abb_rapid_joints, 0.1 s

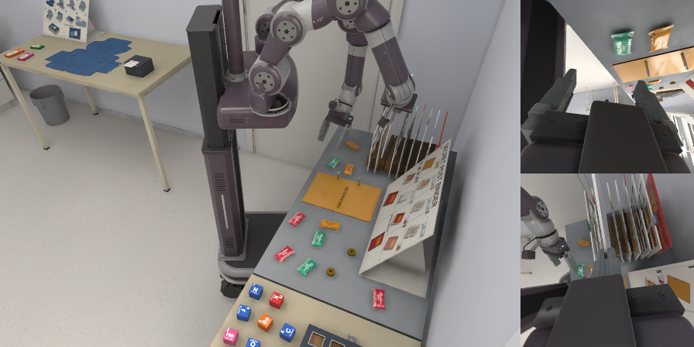R joints 15 23 27 101 -111 -48 45, 473 -136 324, 26 65 -71, 90 -43 -8, 3. L joints -12 54 43 84 68 39 -20, 286 5 85, -37 -52 -77, 63 -75 21, 94. Torso joints 823. Base. Camera 100 -1232 1016, -6 75 -66, 100 4 -5
T_ROB_R: MoveAbsJ [14.6,23.4,27.0,101.5,-110.6,-48.2,44.9], vmax, fine, tool0;
T_ROB_R: g_MoveTo 3.3;
T_ROB_L: MoveAbsJ [-12.3,53.7,42.6,84.3,67.8,39.5,-20.2], vmax, fine, tool0;
T_ROB_L: g_MoveTo 94.0;
Set_torso [823.1];
Set_base [0.0,0.0,0.0];

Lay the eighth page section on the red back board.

T_ROB_R: MoveAbsJ [26.1,23.8,27.4,102.4,-111.3,-58.6,42.0], vmax, fine, tool0;
T_ROB_R: g_MoveTo 0.0;
T_ROB_L: MoveAbsJ [-12.4,53.6,42.6,84.3,67.9,39.4,-20.2], vmax, fine, tool0;
Set_base [0.0,0.1,0.0];
